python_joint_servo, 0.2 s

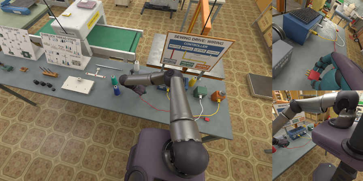R joints -11 97 59 68 82 -94 -3, 506 251 77, 18 0 -98, -1 -100 0, 20, tips 15 30 124, 24 64 125, 6 65 125, -10 43 56, -22 42 51. Torso joints 890. Base. Camera 8 171 959, 49 12 -86, 23 -97 0
arm.servo_j([-0.200, 1.689, 1.022, 1.186, 1.425, -1.638, -0.052])
arm.gripper.move(0.020)
arm.move_thumb(0.015, 0.030, 0.124)
arm.move_index(0.024, 0.064, 0.125)
arm.move_middle(0.006, 0.065, 0.125)
arm.move_ring(-0.010, 0.043, 0.056)
arm.move_little(-0.022, 0.042, 0.051)
torso.move(0.890)
base.move(0.000, 0.000, 0.000)

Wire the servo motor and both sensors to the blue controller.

arm.servo_j([-0.226, 1.710, 1.019, 1.052, 1.428, -1.621, -0.138])
arm.gripper.move(0.005)
arm.move_thumb(0.017, 0.055, 0.115)
arm.move_index(0.022, 0.052, 0.121)
arm.move_middle(0.006, 0.053, 0.120)
arm.move_ring(-0.010, 0.044, 0.056)
arm.move_little(-0.021, 0.041, 0.052)
